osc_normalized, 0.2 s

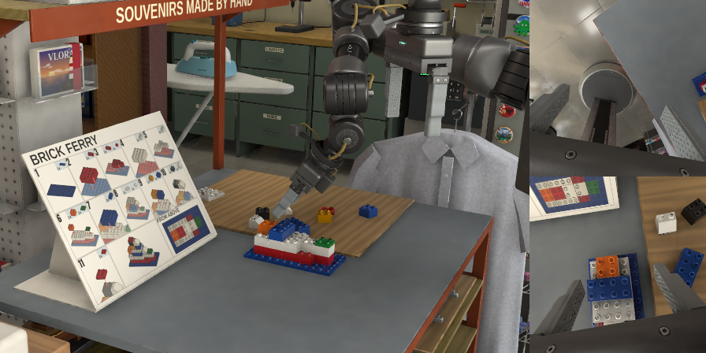R 473 -458 108, 45 -35 -82, -62 -78 0, 83. L 457 6 398, 0 0 -100, 0 -100 0, 110. Base. Camera 992 965 639, -30 -91 -30, -95 30 3

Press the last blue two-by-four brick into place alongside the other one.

[-0.044, -0.078, -0.002, 0.060, 0.096, 0.176, -0.51, 0.000, 0.000, 0.000, 0.000, 0.000, 0.000, -1.00, 0.000, 0.000, 0.000]
